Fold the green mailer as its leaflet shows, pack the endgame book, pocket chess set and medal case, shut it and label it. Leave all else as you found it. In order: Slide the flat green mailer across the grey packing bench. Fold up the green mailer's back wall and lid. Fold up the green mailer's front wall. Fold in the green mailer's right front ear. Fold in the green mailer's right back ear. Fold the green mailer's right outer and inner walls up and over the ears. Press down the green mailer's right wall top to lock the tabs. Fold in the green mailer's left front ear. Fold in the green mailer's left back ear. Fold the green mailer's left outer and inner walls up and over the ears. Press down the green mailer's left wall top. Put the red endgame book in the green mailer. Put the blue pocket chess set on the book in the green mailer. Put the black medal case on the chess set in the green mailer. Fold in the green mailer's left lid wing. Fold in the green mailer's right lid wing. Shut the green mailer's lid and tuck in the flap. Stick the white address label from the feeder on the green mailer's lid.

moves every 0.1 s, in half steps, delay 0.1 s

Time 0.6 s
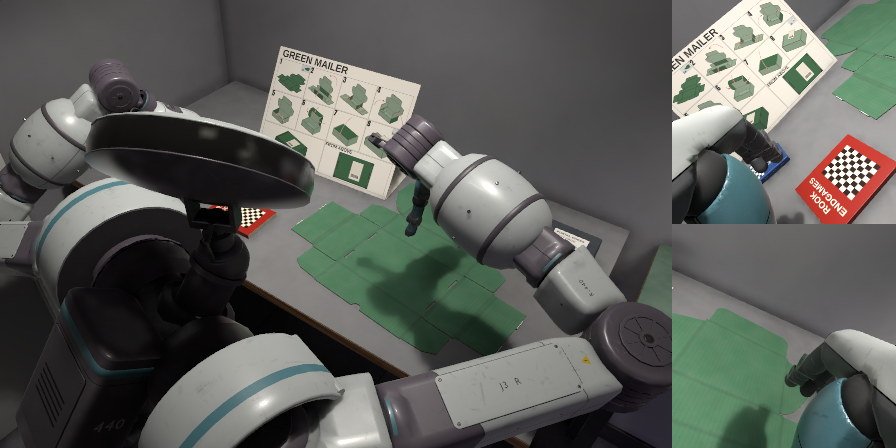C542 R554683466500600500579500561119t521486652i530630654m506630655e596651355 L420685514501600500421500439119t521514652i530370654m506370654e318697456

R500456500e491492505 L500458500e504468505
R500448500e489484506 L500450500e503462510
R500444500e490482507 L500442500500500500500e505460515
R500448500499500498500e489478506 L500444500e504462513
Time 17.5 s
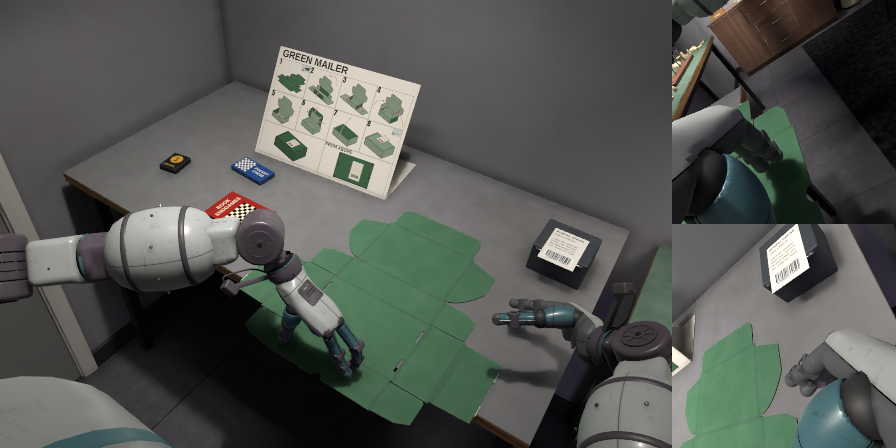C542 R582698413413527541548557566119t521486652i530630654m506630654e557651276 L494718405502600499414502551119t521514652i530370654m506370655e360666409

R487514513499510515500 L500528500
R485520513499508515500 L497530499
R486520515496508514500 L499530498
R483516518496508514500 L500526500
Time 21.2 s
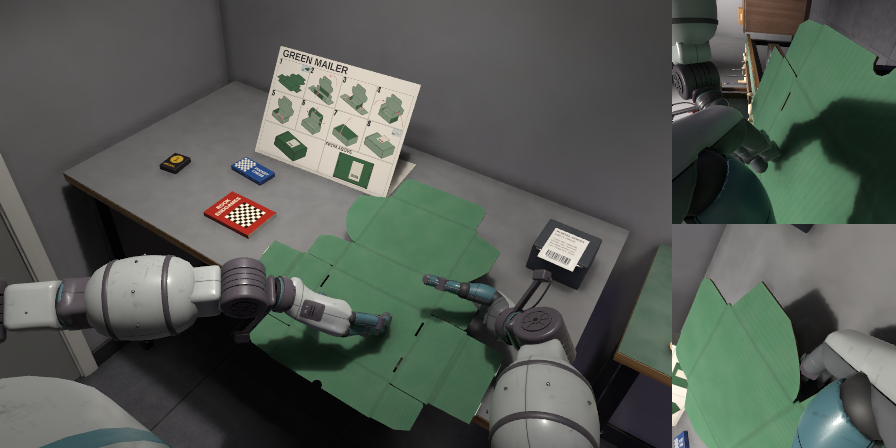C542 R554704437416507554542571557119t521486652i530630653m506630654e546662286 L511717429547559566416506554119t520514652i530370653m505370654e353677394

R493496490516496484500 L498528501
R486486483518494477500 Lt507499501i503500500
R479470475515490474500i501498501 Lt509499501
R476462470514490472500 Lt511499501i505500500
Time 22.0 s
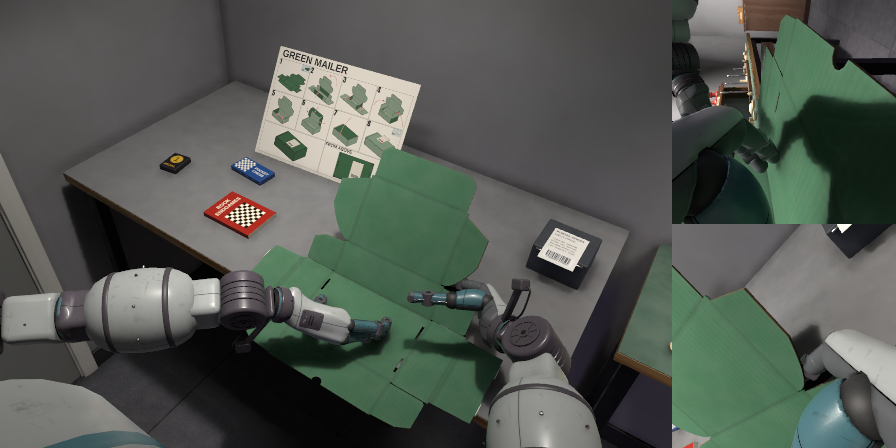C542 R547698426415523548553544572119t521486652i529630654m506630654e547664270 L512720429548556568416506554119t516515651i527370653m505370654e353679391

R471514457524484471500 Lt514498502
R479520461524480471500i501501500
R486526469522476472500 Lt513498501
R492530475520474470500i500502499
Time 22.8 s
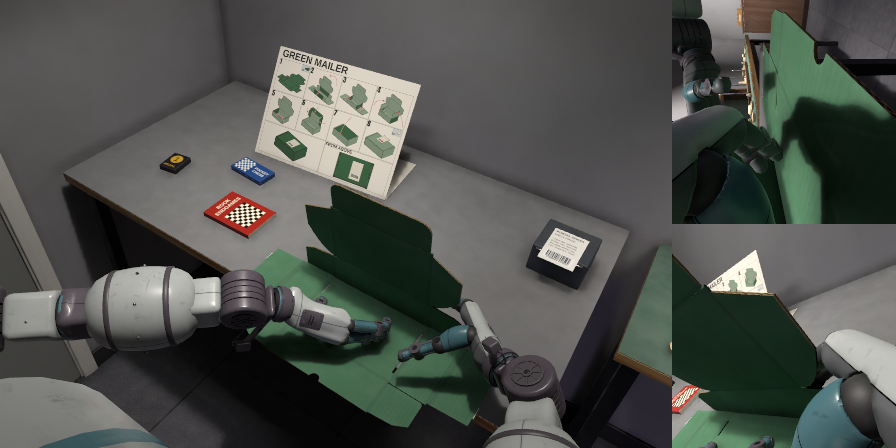C542 R540706411419547534537497593119t521486652i531631653m506631654e540671261 L512720429548556567417505555119t521514652i531369653m505370654e353678392

R503522482509472468500 Li501508502
R500522481504472467500i498496502m500498501 Li501508502
R495520478496476470500 Li501509503
R497508490494490487500i499495501m499497501 Li501511503
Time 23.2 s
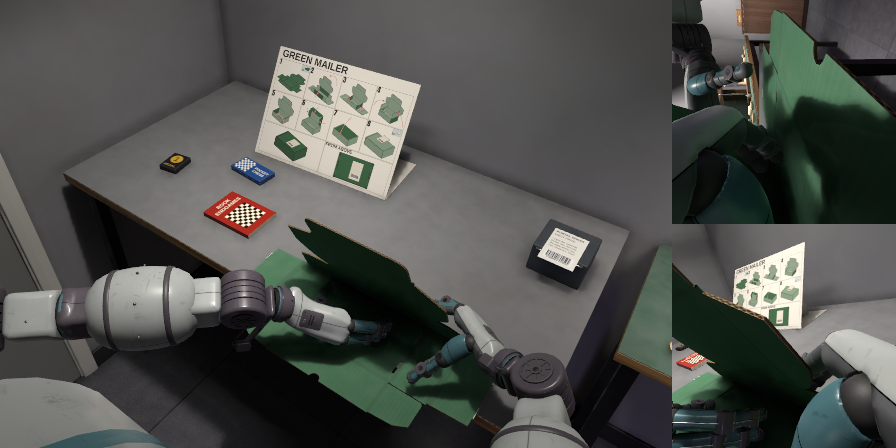C542 R541711407427564523516483597119t521486652i531632653m506632654e542670263 L512720429548556567417505555119t521515651i531371653m505370654e353678392

R504490511499510515500 Lt513496501i501512503
R507478527499526536500m499496501 Lt513495502i501512503
R503476528493534542500i499498501e487510494 Li501511503
R500476527486534542500i500499500m500498500e498502488 Lt514495501i501510502
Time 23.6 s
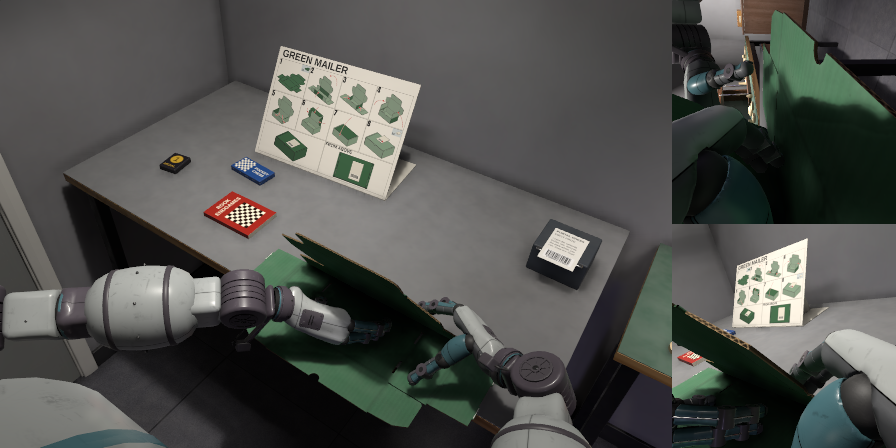C542 R541710407424560525521486597119t521486652i529628654m505630655e541670263 L512720429548556567417505555119t521515651i529377655m505370654e353678392

R500472527482534542500e503498489 Lt513495501
R501474529479532540500e508494493 Lt512495501i502506501
R507466535477532539500m501500500e519482500 Lt515495501i503505501
R511468541476528537500i500501501e527474512 Lt514494502
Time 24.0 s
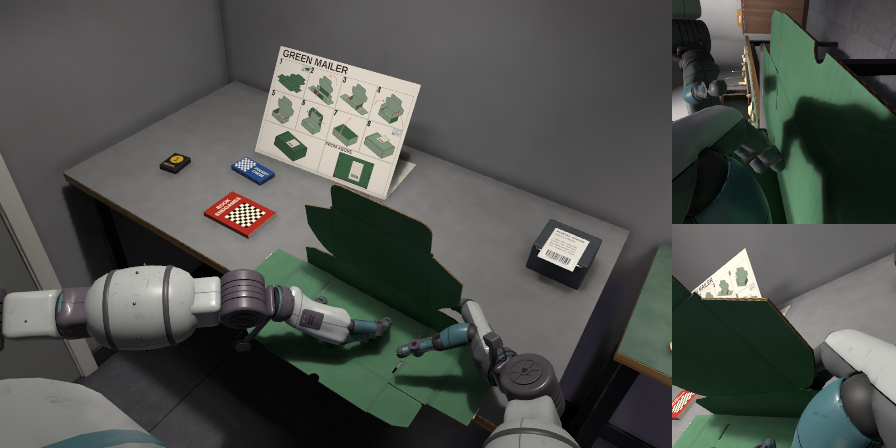C542 R540704413417540538544508589119t521486652i529627654m505629655e542670261 L512720429548556567417505555118t522515651i529382656m505370654e353678392

R519472544476524535500i500498502m500501500e529470526 Lt514493502i503504501
R521480538479516526500i501499501e523476526 Lt513494501
R512490519489508512500i501501500 Lt513495501
R504500505 Li502504501
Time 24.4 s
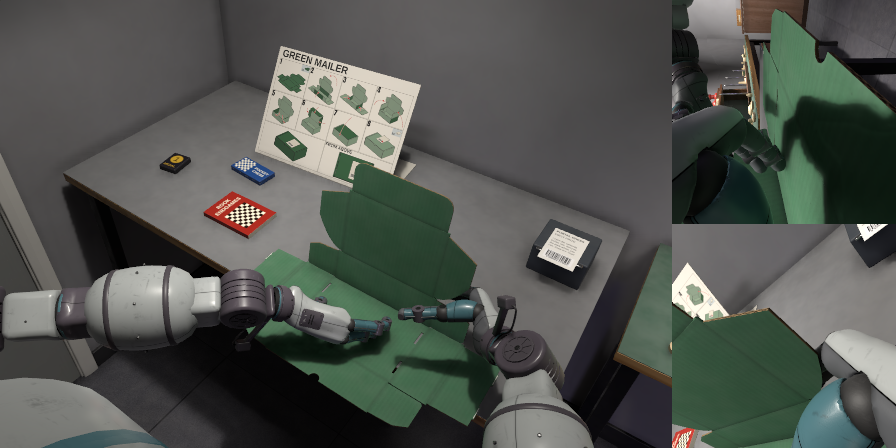C542 R543697422415527546553535577119t521486652i530626655m506629655e547665266 L512720429548556568417505555118t523514651i529382656m505370654e353678392

Ri500505498m500501500 Lt512496501i502503501
hold
Ri500503499 Lt511495501i503502500
hold
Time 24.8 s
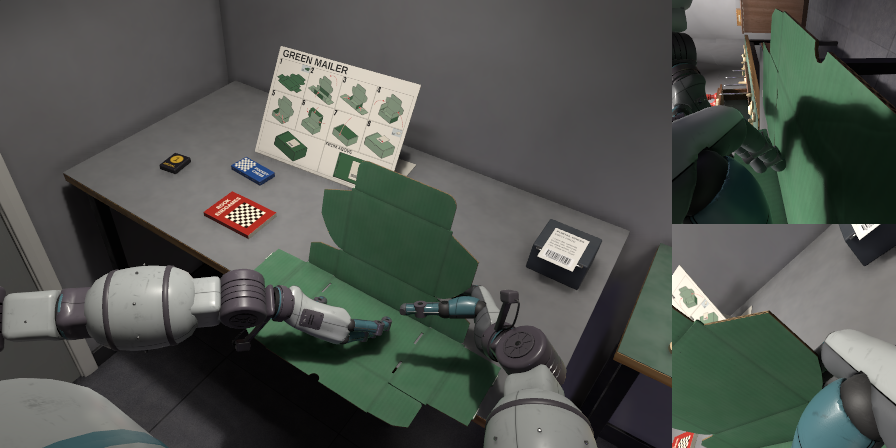C542 R544697422415527546553536576119t521486652i530627654m505630655e547664266 L512720429548556568417505555118t522514651i529382657m505370654e353678392

Ri500506498 Lt510495501i503501500
Lt509496501i503501500
hold
R501502502i500499500 Lt508496501
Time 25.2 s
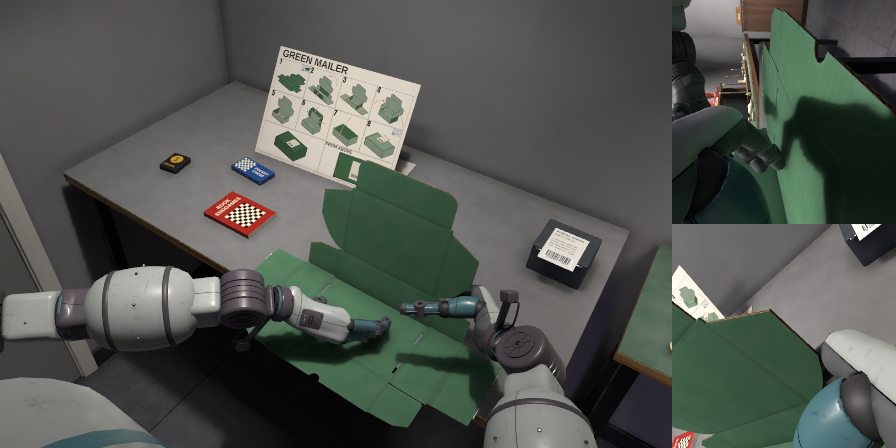C542 R544697422416527546553536576119t521486652i530633653m505630655e547664266 L511720429548556568416505555118t522513651i529380656m505370654e353678391

Lt507496501i503502501
Li503503501e497482524
Ri500499500 L501518497t506496500e498464547
Lt506496500e498458553
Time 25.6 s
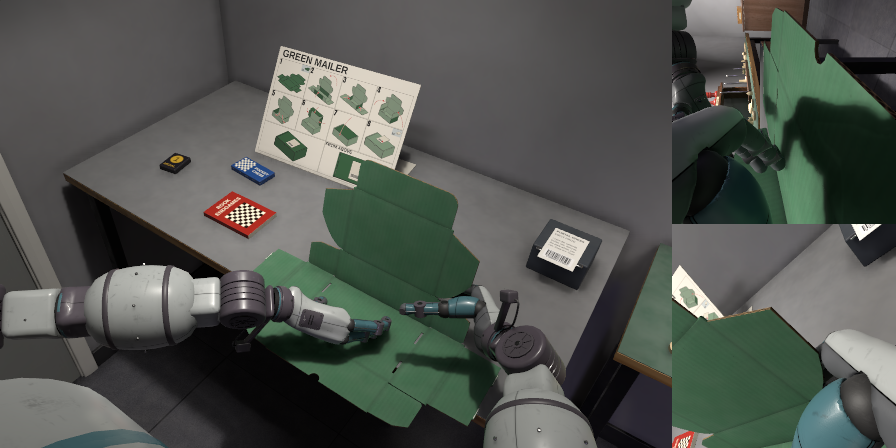C542 R544697422416527546553536576119t521486652i530631653m505630655e547664266 L511720429548556568416505554117t521513651i529381656m505370654e352678393

Lt506496501e501458550
Ri500497501 L501516497t503497501e505460549
Ri500495502 Le507460548
Ri500493502 Lt506497500e508458546
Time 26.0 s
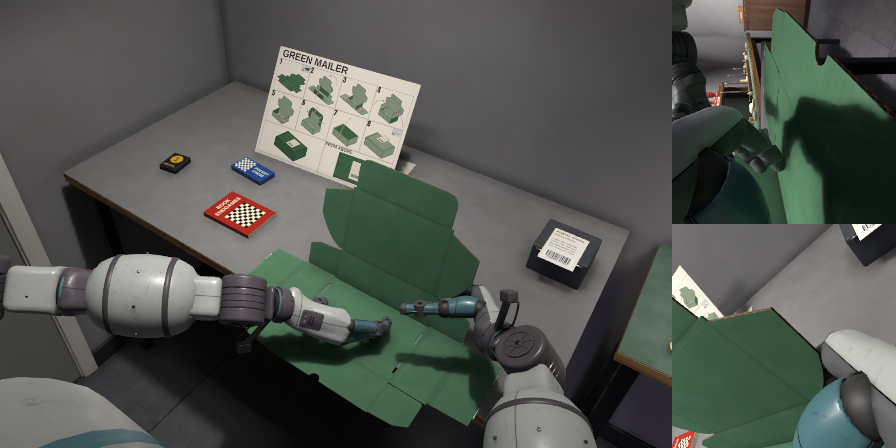C542 R543697422416527546553536576119t521486652i530629653m505630655e547664266 L511720429548556568416506554115t520511651i529383656m505370654e352669403

Ri500494502 Lt507498500e510458545
R532504496494502502500 L494494500497500503500
R574514489489506506500i500497501 L485464499494500502500t506498501i503500500
R607506467490504503500i500504499 L472446497484492497500i502500500e468468519
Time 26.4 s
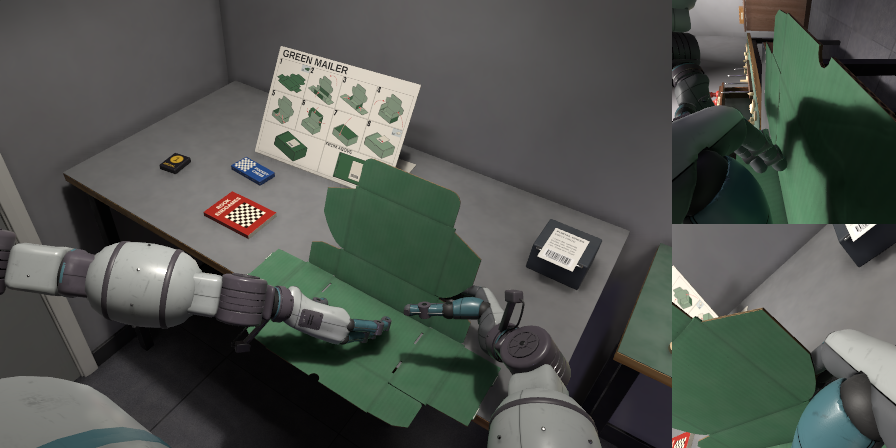C542 R548698422416527547554539575119t521486652i530622655m505630655e548664266 L510719429547557567416506554113t524509651i532383656m505370654e353662411

R611504439496498495500i500507498 L462448493470480491500t498502501i499491498
R592504426502486480500i500507498 L455470485460472488500t496504500i498488497
R559506428507472468500i500504499 L457480483458468486500
R523504448510460461500 L458484486460468488500t498503500
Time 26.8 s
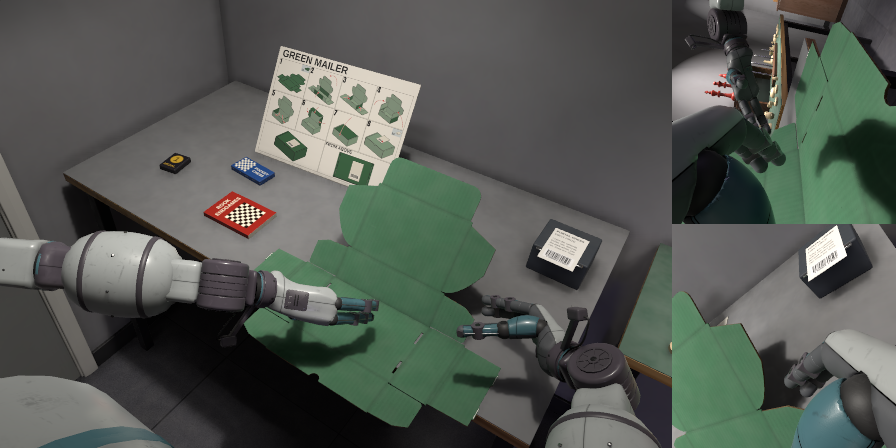C542 R569699410416534542553535577119t521486652i530629654m505630655e552659264 L503710426542568560410523538119t523512652i531374654m505370654e345660410

R493508465509454457500 L458488488460468488500i499498500
R471510476509450457500e514482510 L458490488460468488500
R461510477509450457500e514482510 L458490486460468488500
R460508479511450456500e511484509 L458488486460468486500
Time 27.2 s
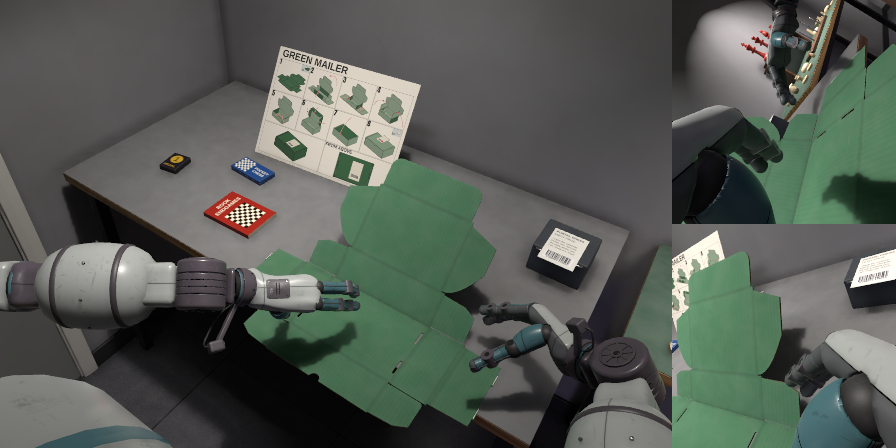C542 R567701401420558518532515594119t521486652i530630654m505630655e555656264 L494707423537581546408538507119t522514652i530370653m505370654e336666400

R457508483511450456500 L460488486462466485500
R454512488511450455500 L460496486465466484500
R448512496511450456500 L462498485469464481500
R443516512511452456500 L465506482476462476500
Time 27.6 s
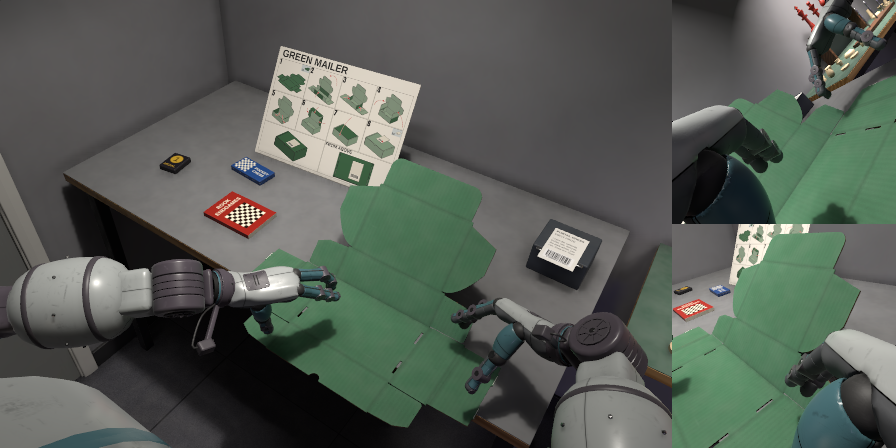C542 R559704397441581499499501600119t521486652i530630654m505630655e557653265 L485705420537587531415546473119t522514652i530370654m505370654e329673386

R435518532513452456500 L467514481481458475500
R425520554517452457500 L473524481491456473500e512572322
R418524571520454458500 L477532482502456472500e526564313
R422526576519458460500 L486540483508458472500e544554311
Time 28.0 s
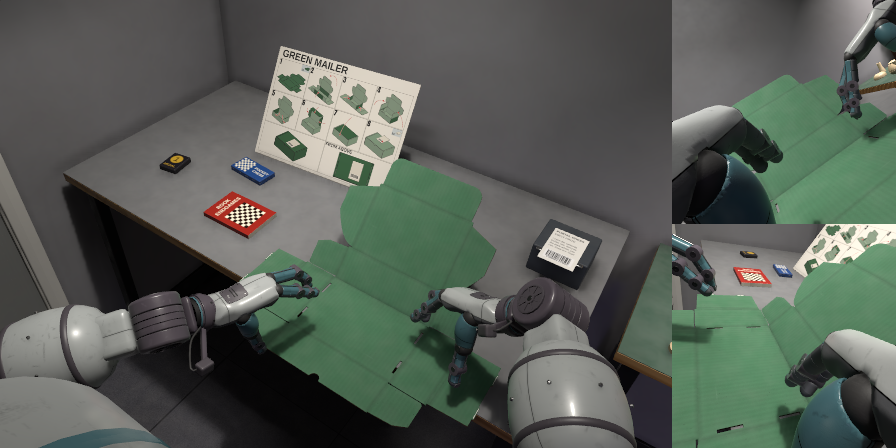C542 R546708404471596493464496593119t521486652i530630654m505630655e556654273 L479707416545583532438555444119t522514652i530370654m505370654e327686357

R428528570516464463500 L493548485511464475500e563544311
R442520561515468470500 L503544491512470479500e577532330
R459534536508478480500 L514546504510482486500e571520395
R480542517505490490500 L528538520508492493500e554514472
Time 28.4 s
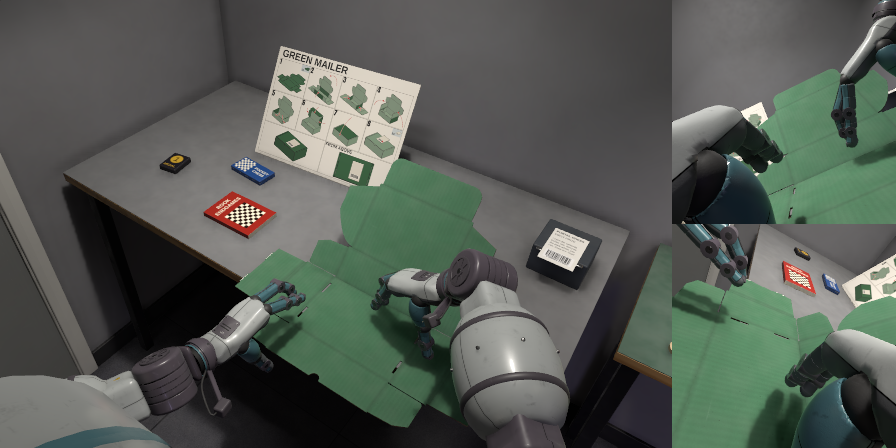C542 R533714419496600500440498580119t521486652i530630654m505630655e552656287 L478715414549573548463567436119t522514652i530370654m505370654e337695321

R494540508 L536520539e533510538
R498540501 L533510538e515506567
R500524500500500500500 L519502525500500500500e503502549
Rm501499500 Le500502519
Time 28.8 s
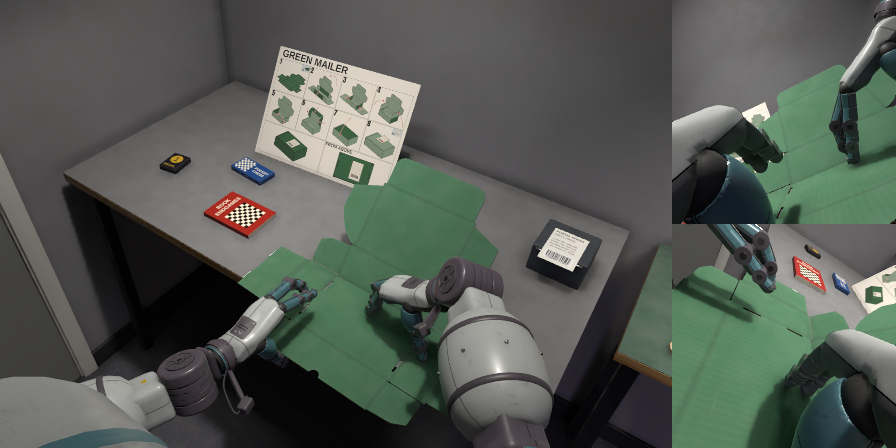C542 R532720421499600503438497579119t522486652i530630654m504631654e549658289 L485718422550570551466570437119t520517651i530370654m505370654e345697323

Lt501496501
Rm503499501 L505500503t501495502
R499518496
Rm503498501 L503494503
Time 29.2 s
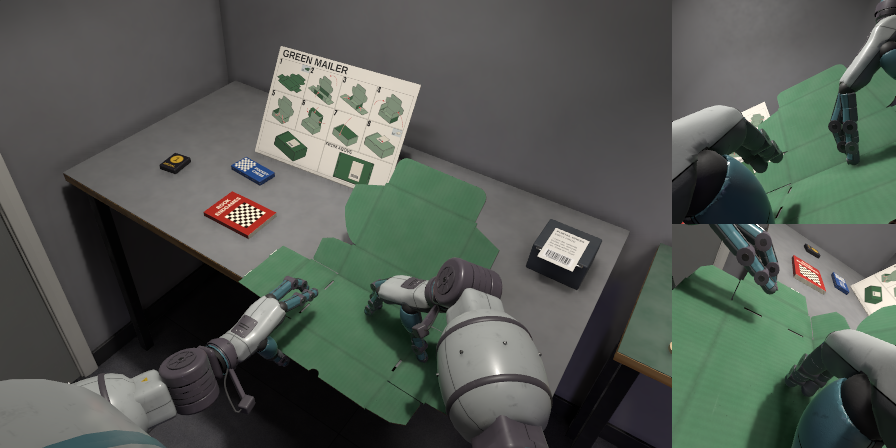C542 R532720421499600503439497579119t521485652i530630654m504631654e549658289 L485719422550570551466570437119t521516651i530370654m505370654e345698326

Rt501502501m503498501 L506474506t502495502
L509452510498500501500
Rm504498502 L510442511496500501500t502493502
L510442511494500500500e486490561
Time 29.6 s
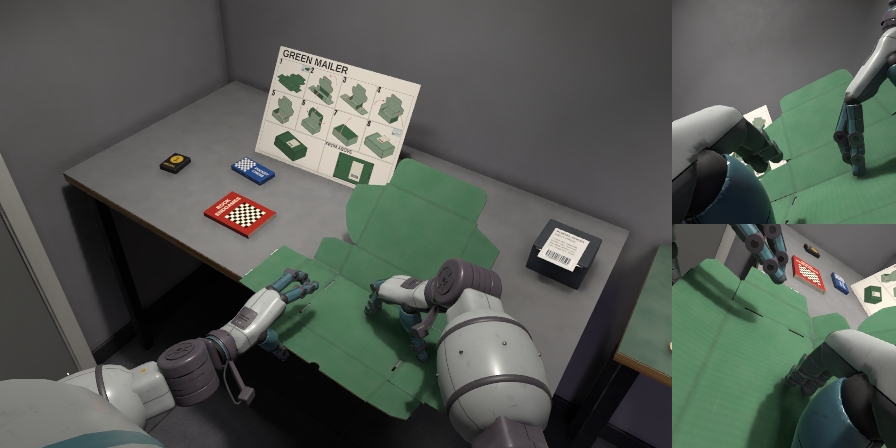C542 R532720421499600503439497579119t521486652i530630654m505631654e549658289 L485713422550571550465569437119t520517651i530370654m505370654e344697329

Rt502502501m503497502 L504440513487502494500t503493502e485490557
Rm503497501 L504442520482502489500t502493502e487488559
L517454532480504496500e501486588
Rm502496501 L536462545479506507500e518480620
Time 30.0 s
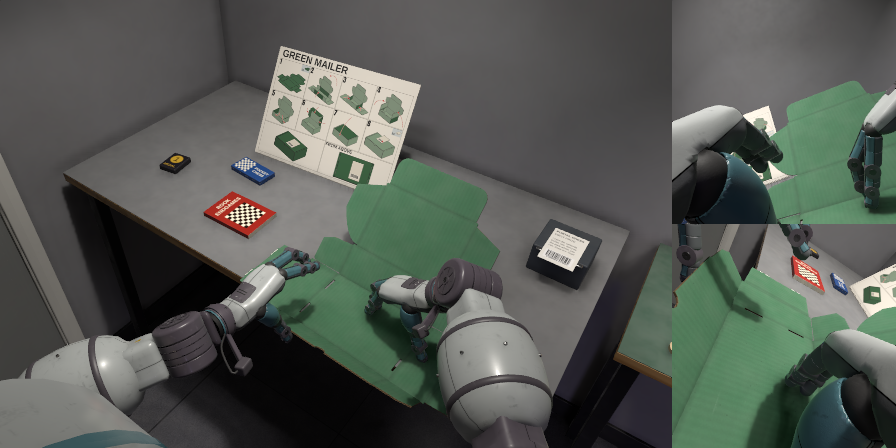C542 R532720421499600503439497579119t521486652i530630654m506632655e549658289 L486702425553573543468564430119t522514651i530370654m505370654e341695341

L544478553479506513500t501495502e532476626
L545488555482506514500
L544500551482506514500
Rm501496501 L541510548483506512500t502495502
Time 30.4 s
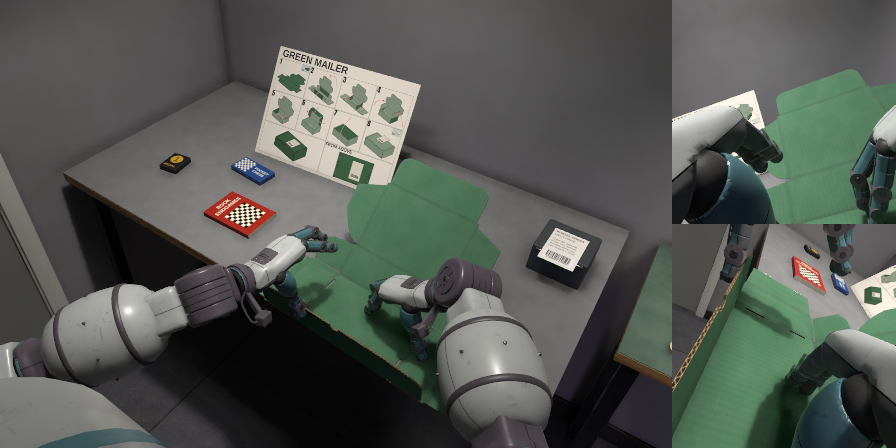C542 R532720421499600503438497579119t522486652i530630654m507631654e549658289 L494698435548583530460551424119t522514651i530370654m505370654e347691364

L534514541484506509500t502495501
Rt501503501 L524516530486504509500t501496501
Rm501495501 L505514503480506511500t500497500
L488514481474508511500t497496500
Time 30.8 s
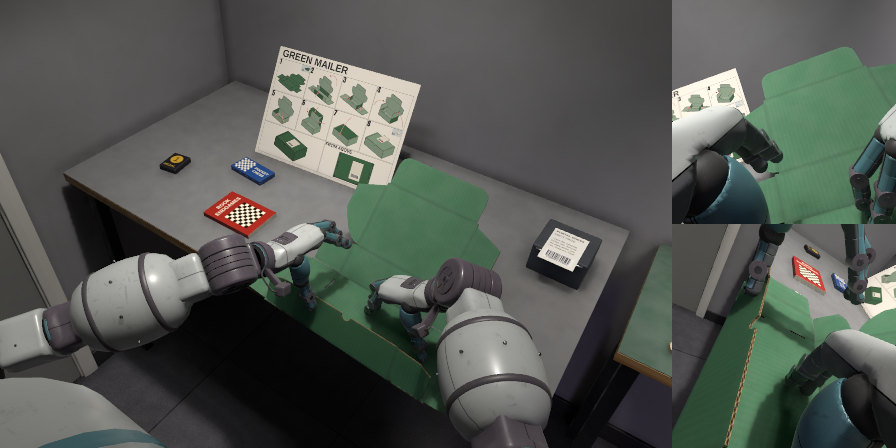C542 R532720421499600503438497579119t521486652i530630654m507631654e549658289 L500702442542589519454538420119t523513652i530370654m505370654e354687378

Rm500495501 L480520477468510506500t497498500
L483530480465510503500t499498501e473474534
Rt502503501 L491534486467510502500t501499501e481476533
L503534489469512502500t503499501
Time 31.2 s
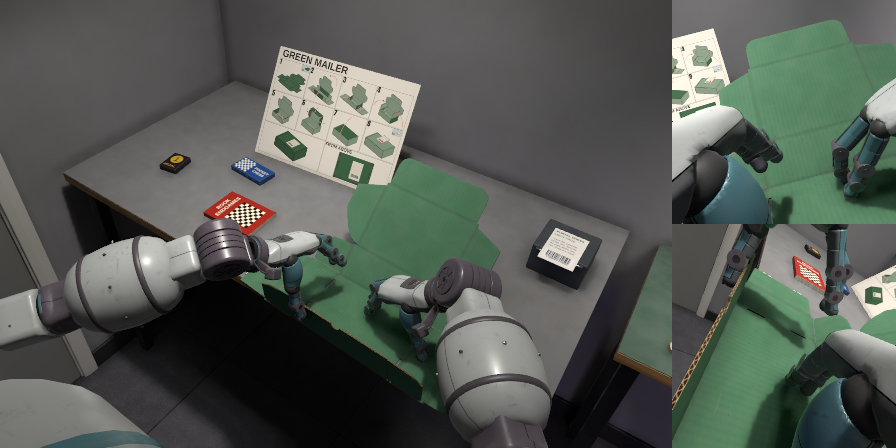C542 R532720421499600503438497579119t521486652i530630654m506631654e549658289 L495706436538592495447518417119t521512652i530370654m505370654e350682385

Rm501494502 L513534487471512501500
L521530487473510500500
L521530487477508501500t501499500
L518532490482508502500t500499500
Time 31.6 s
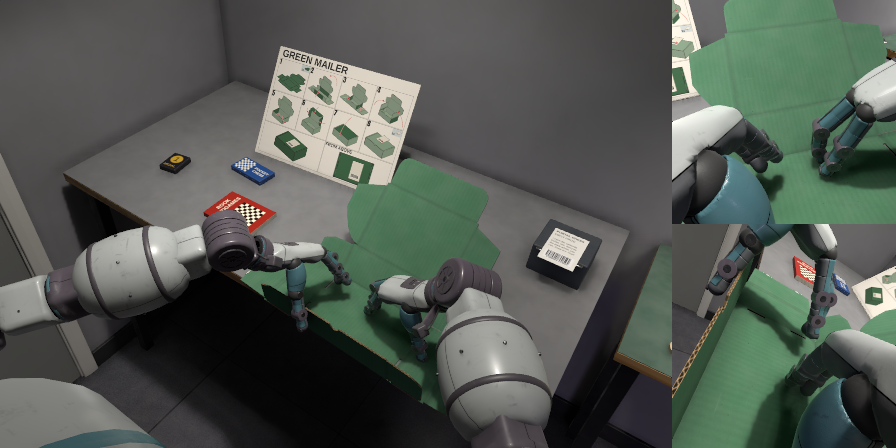C542 R532720421499600503438497578119t521486652i530630654m506631654e549658289 L498713432536590474441501419119t523513652i530370654m505370654e351679390

Rt502504501 L511530496
L504526501t499499500
L503518501t499498500
Lt499497500
